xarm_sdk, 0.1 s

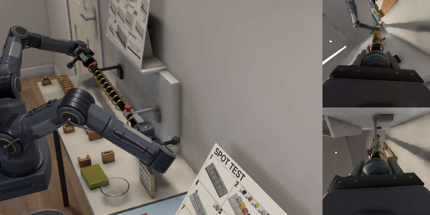R 465 -309 147, -1 100 0, 8 0 -100, 70. L 459 318 148, 1 -100 0, 64 1 -77, 60. Base. Camera 32 -1609 954, 33 82 -47, 92 -38 -2
right.set_servo_cartesian([465.4, -308.6, 147.1, -89.9, -4.5, 0.5])
right.set_gripper_position(543)
left.set_servo_cartesian([459.1, 317.6, 147.7, -90.1, 39.8, -179.6])
left.set_gripper_position(461)
base.move(0.0, 0.0, 0.0)

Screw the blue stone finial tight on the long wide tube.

right.set_servo_cartesian([465.8, -307.7, 147.5, -89.8, -14.8, 0.5])
left.set_servo_cartesian([458.7, 318.0, 146.9, -89.8, 51.5, -179.4])
left.set_gripper_position(396)
base.move(0.0, 0.1, 0.0)
